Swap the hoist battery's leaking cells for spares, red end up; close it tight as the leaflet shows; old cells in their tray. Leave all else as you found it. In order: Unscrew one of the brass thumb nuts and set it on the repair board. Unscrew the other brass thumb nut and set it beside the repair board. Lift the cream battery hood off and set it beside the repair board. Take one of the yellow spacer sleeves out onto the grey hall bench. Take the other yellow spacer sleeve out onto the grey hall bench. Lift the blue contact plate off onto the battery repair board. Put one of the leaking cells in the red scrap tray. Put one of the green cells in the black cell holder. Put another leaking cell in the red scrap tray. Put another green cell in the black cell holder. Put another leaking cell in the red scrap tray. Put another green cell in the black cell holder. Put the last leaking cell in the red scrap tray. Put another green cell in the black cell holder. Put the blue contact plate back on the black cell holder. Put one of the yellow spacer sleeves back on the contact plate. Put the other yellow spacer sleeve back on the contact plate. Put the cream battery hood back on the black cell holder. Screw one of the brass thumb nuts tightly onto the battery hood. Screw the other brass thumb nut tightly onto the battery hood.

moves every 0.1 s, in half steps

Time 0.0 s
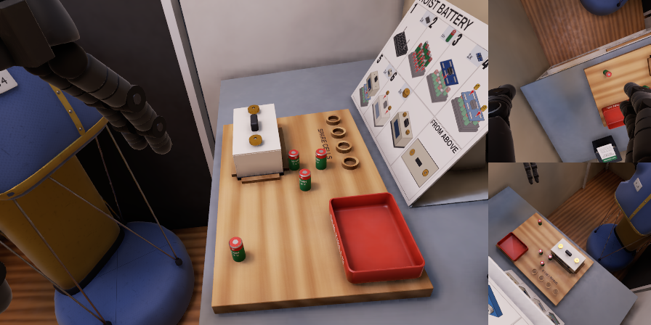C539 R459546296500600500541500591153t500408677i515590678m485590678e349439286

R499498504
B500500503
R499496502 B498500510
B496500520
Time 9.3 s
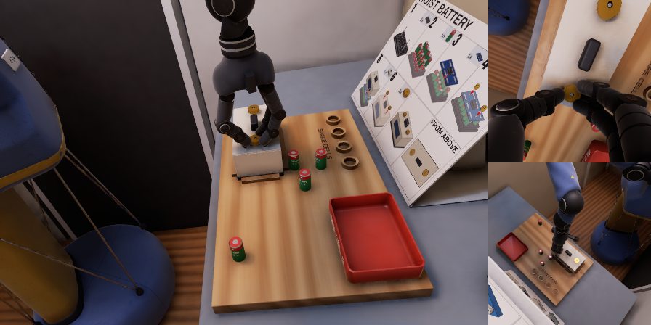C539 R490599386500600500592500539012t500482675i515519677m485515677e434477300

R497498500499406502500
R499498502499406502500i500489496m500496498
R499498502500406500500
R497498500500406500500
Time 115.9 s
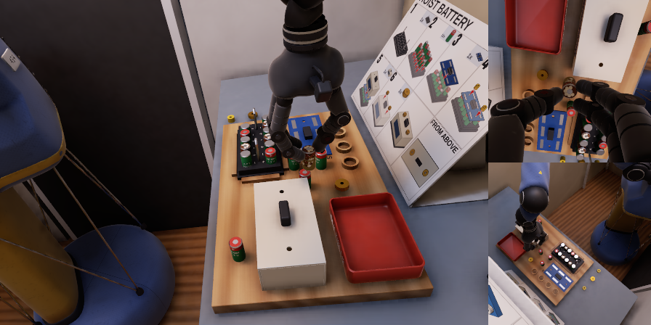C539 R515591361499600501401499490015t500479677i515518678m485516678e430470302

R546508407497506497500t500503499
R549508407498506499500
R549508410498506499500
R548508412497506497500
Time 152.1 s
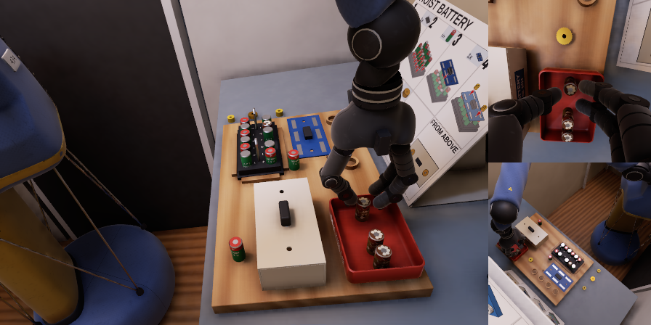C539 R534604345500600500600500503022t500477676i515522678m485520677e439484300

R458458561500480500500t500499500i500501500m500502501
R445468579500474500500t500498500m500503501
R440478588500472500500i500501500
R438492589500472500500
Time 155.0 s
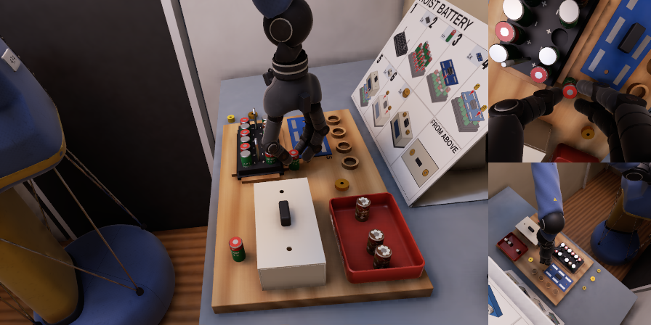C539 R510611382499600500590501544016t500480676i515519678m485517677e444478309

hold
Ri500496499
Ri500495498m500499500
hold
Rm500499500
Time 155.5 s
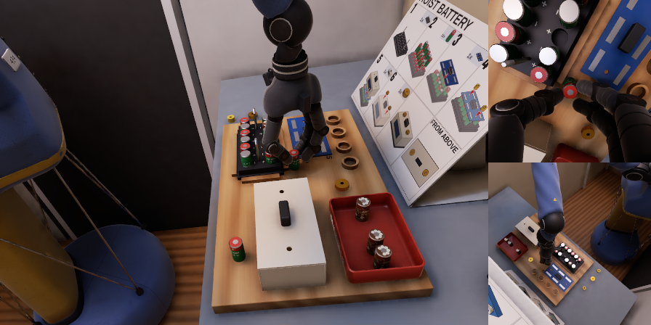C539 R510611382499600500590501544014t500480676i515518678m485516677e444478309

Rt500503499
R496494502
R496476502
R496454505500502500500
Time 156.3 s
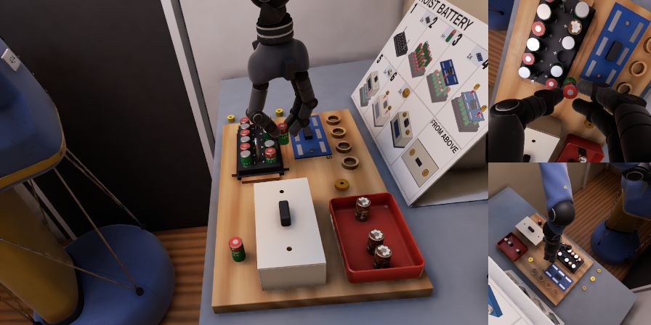C539 R504596390500600500594500533014t500480676i515518678m485515677e439471310

R456490544499522502500
R471502530500514503500
R486502517502508501500
hold
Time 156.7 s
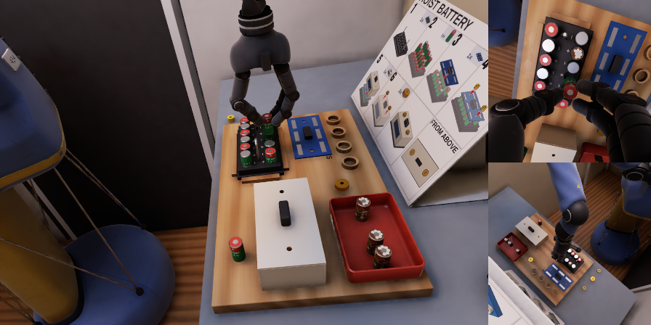C539 R498595397499600499598501521014t500480676i515518678m485515677e441470313

hold
hold
R496502502500498500500
R496510502
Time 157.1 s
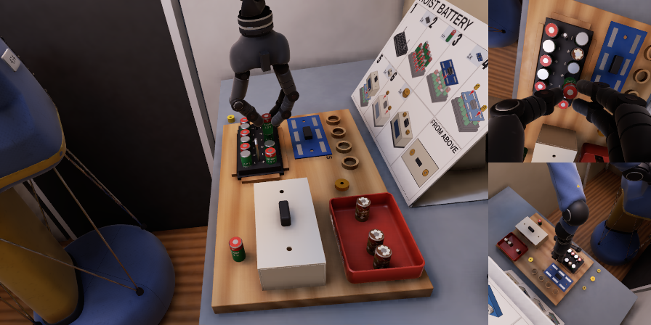C539 R498596397499600500598501522014t500480676i515518678m485515677e441470312

R497528500
R497542500
R497540500
R499530502
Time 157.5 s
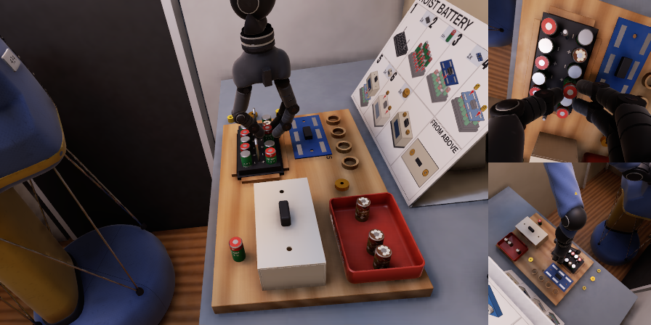C539 R498604397499600500597501522014t500480676i515518678m485515677e444473313

R497522500
R497518500
R497510500
hold
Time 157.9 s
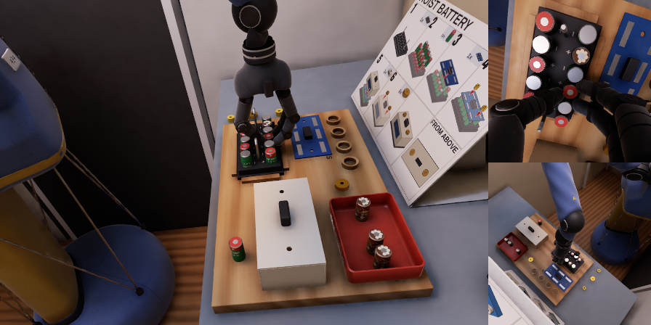C539 R498609397499600500597501522014t500480676i515518678m485515677e446475313

hold
hold
Rt500502500i500498500
Rt500499500i500499500
Rt500498500i500502500m500502500
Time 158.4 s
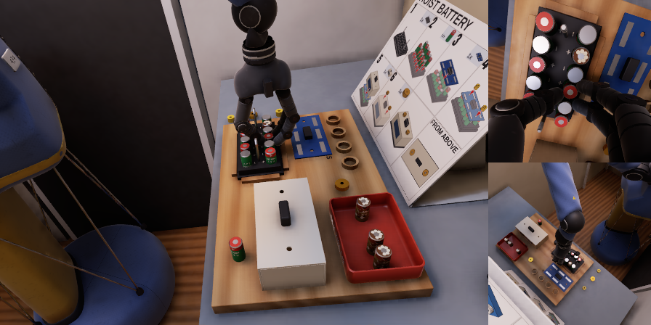C539 R498608397499600500597501522015t500480676i515519678m485515677e445475313

Rt500497500i500503500m500503500
Rm500503500
Ri500502500m500503500
R496482502m500504501
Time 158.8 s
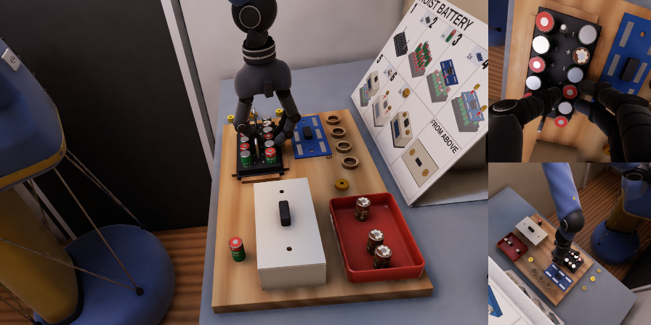C539 R498608397499600500598501522021t500477676i515522678m485519677e445475313

R496456502t500499500m500504501
R496436517
R498428546
R497442561498500499500
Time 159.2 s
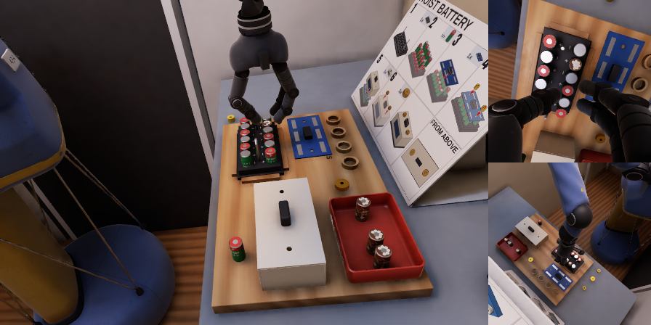C539 R498595403500600500598500522023t500476676i515522678m485522678e443469316

R497472558m500501500
R496494539
R497498516
hold
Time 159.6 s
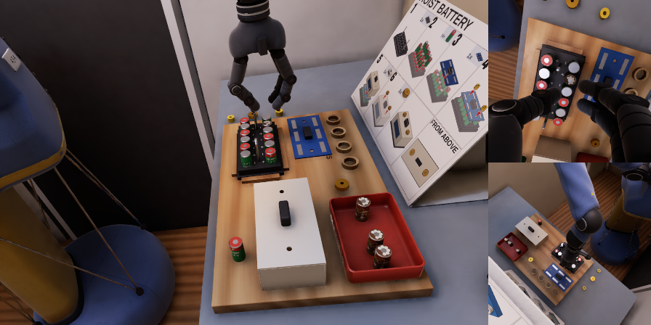C539 R498594410500600499598500522024t500476676i515522678m485522678e445464323

hold
hold
R497510500
R498522499
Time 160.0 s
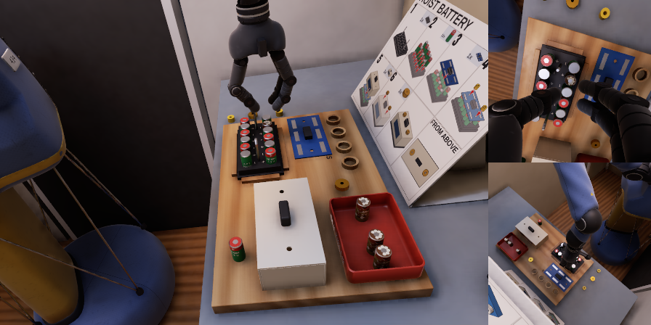C539 R497595410500600499598500522024t500476676i515522678m485522678e446465323

R498536499
R498546499
R497542500
R497532500
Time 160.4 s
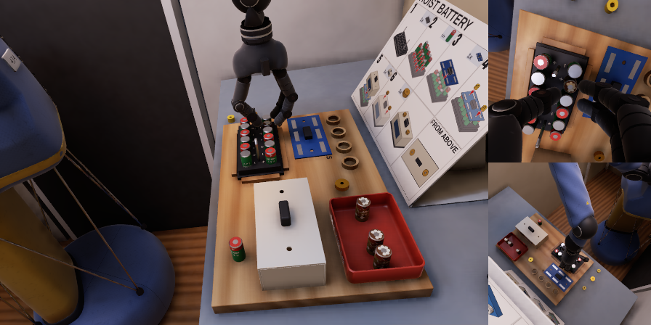C539 R498605409499600499598501522024t500476676i515522678m485522678e449469324

R497522500
R497518500
hold
hold
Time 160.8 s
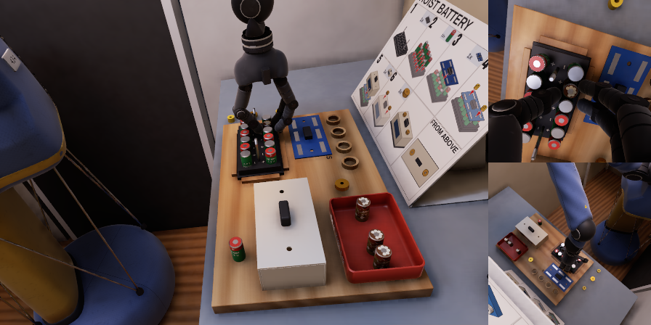C539 R498608409500600499598501522024t500476676i515522678m485522678e451471325

hold
R496498502t500504500i500496500m500495500
hold
Rt500501500i500499500m500499500
Rt500502499i500497499m500499499
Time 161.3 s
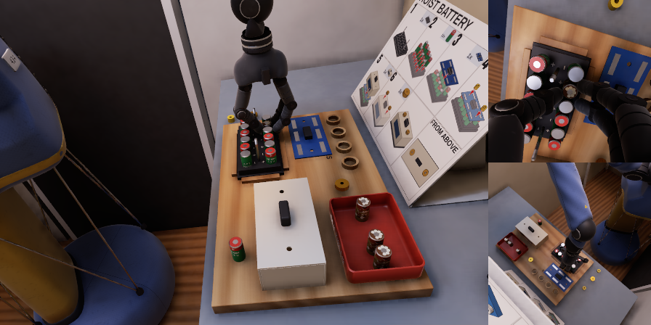C539 R497608409500600500598500522018t500479676i515520678m485519678e451471324

Rt500504499i500496499m500498499
hold
Ri500496499
Rt500503499i500495499m500498500
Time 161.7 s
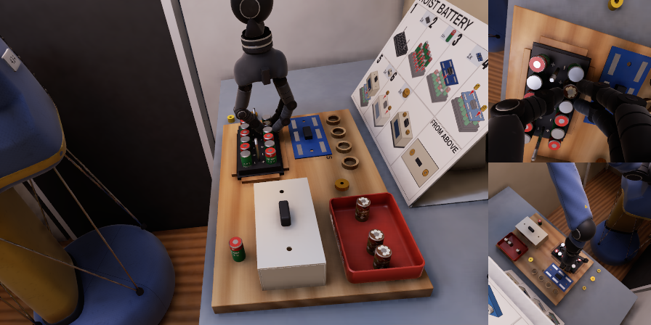C539 R497608409500600500598500522015t500481676i515519678m485517677e451471324

hold
Rt500503499
Ri500495498
Rt500504499m500499500
hold
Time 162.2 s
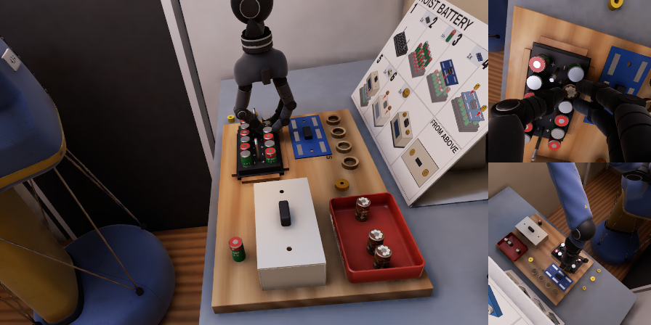C539 R497608409500600500598500522014t500481676i515519678m485516677e451471324

R497486500
R497470500
R499450502
R499432502
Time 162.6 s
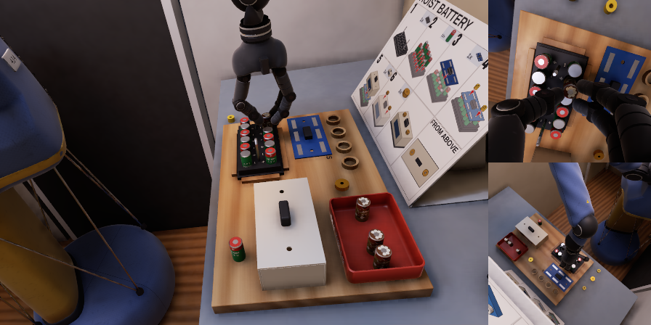C539 R498601409500600500598500522014t500481676i515519678m485515677e449469324

R507434482500502500500
R522458450500506500500
R537484426502506501500
R545496412499506502500
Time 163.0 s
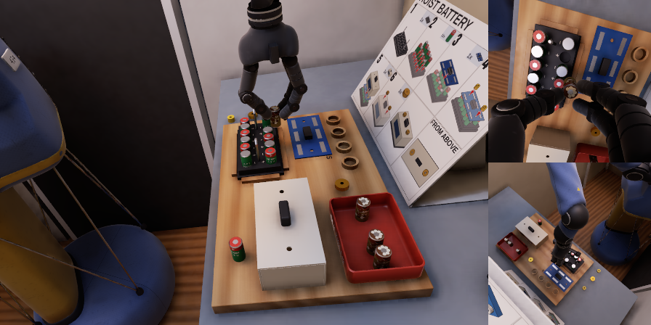C539 R504594397499600501598500519014t500481676i515519678m485515677e442468316

R546500410497508500500
R545500412498508499500
R545500412498508499500
R545500409498508499500e487516475
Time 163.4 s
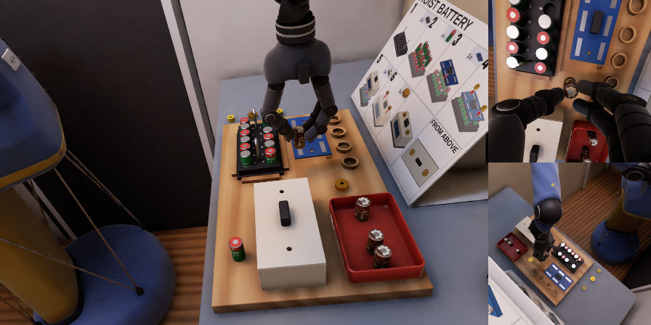C539 R514595377499600501599501513014t500481676i515519678m485515677e438474306

R546498410497506497500e490512481
R546498410496506499500e494516482
R545500409497508500500e497518485
R546502407498508499500e498516487
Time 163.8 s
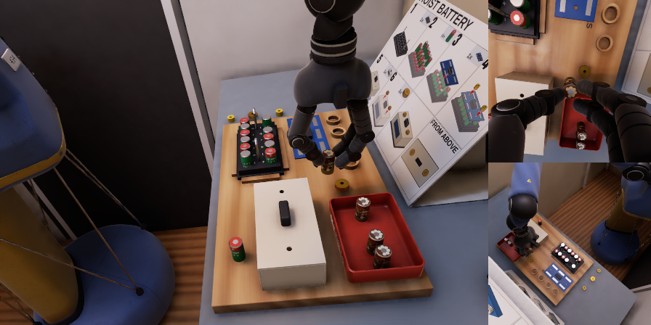C539 R524595357498600501600501507014t500481676i515519678m485515677e435477302

R546500410497508497500
R543498413497508497500
R537498426498506499500
R527498444498504499500
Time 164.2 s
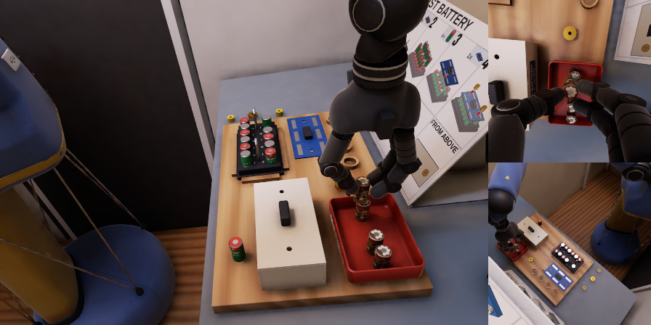C539 R533596340499600501600501502014t500481676i515519678m485515677e435479299

R515498468
R505496488
R498496499
hold
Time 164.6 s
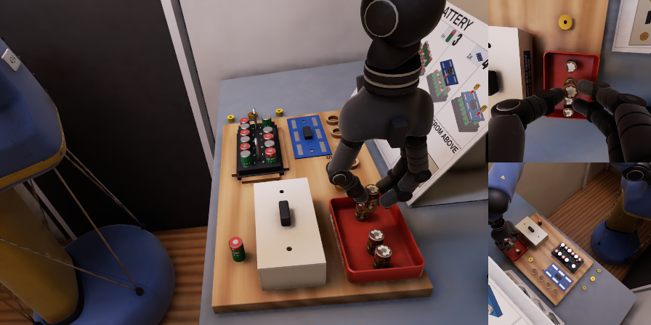C539 R535596337499600500600501502014t500481676i515519678m485515677e435480300

hold
R497502500498502499500
R497512497
R497528497498500499500
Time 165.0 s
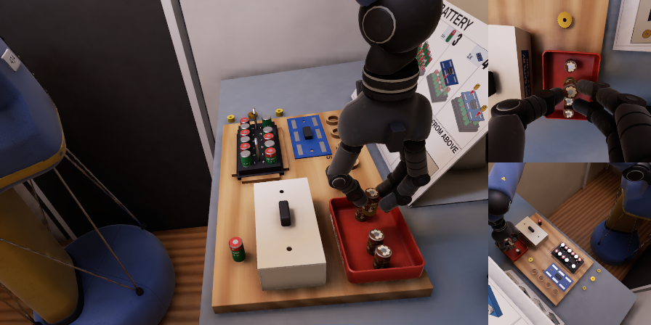C539 R535599336500600500600500501014t500481676i515519678m485515677e435481299

R497542500
R497540503
R497532500
R497524500
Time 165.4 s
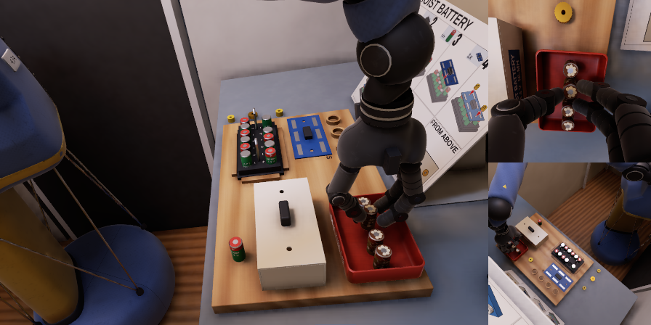C539 R535608336500600499600500501014t500481676i515519678m485515677e437485298

R496518502t500502500i500495499
Rt500501500i500498500
R497498500t500499500i500501500m500501500
Rt500498500i500502500m500503500
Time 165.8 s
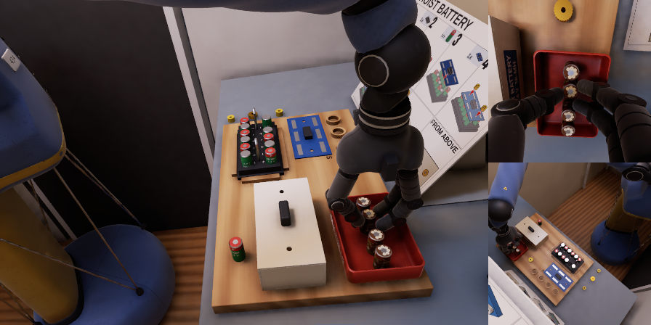C539 R535610336500600499600500501016t500480677i515520679m485516677e438487298

Rt500497499i500504499m500504500
Rt500497499m500504500
Rt500498500
Ri500501500m500503500
Rt500499501m500503501
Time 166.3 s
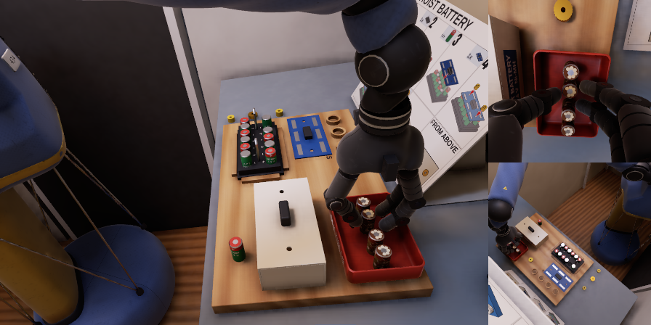C539 R535610336500600499600500501024t500476676i515523678m485521677e438487298

hold
Rt500499500
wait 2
R494474500t500499500m500501500
R489450501500492500500e491468511
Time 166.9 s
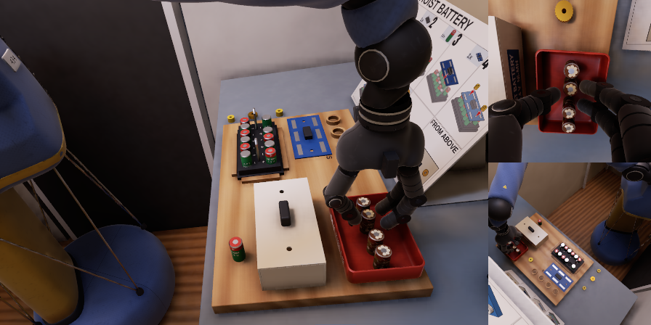C539 R534607336500600499600500502026t500475677i515523678m485523678e437486298

R463442500500468500500e470432516
R436444495499442502500e449424506
R418452490500428500500e437442490
R414462489500422500500
